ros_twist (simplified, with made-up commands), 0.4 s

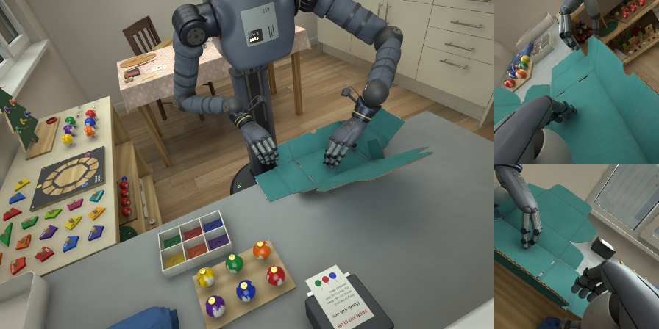R 384 -131 801, 36 14 -92, 92 9 37, 38, tips 15 21 125, 21 73 125, 4 73 125, -12 74 122, -28 76 109. L 480 80 775, 1 -3 -100, -11 99 -3, 96, tips 15 11 123, 22 -104 125, 4 -104 125, -13 -105 121, -28 -103 103. Base. Camera 1078 -374 1410, -74 17 -65, 36 92 -17

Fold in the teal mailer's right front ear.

right_twist: {linear: {x: 0.093, y: 0.042, z: -0.015}, angular: {x: -0.01, y: 0.14, z: 0.02}}
right_gripper: {position: 0.038}
right_thumb: {thumb_x: 0.000, thumb_y: 0.000, thumb_z: 0.000}
right_index: {index_x: 0.000, index_y: 0.000, index_z: 0.000}
right_middle: {middle_x: 0.000, middle_y: 0.000, middle_z: 0.000}
right_ring: {ring_x: 0.000, ring_y: 0.000, ring_z: 0.000}
right_little: {little_x: 0.000, little_y: 0.000, little_z: 0.000}
left_twist: {linear: {x: 0.000, y: 0.000, z: 0.000}, angular: {x: 0.00, y: 0.00, z: 0.00}}
left_gripper: {position: 0.085}
left_thumb: {thumb_x: 0.000, thumb_y: 0.000, thumb_z: 0.000}
left_index: {index_x: 0.000, index_y: 0.000, index_z: 0.000}
left_middle: {middle_x: 0.000, middle_y: 0.000, middle_z: 0.000}
left_ring: {ring_x: 0.000, ring_y: 0.000, ring_z: 0.000}
left_little: {little_x: 0.000, little_y: 0.000, little_z: 0.000}
cmd_vel: {linear: {x: 0.000, y: 0.000}, angular: {z: 0.000}}
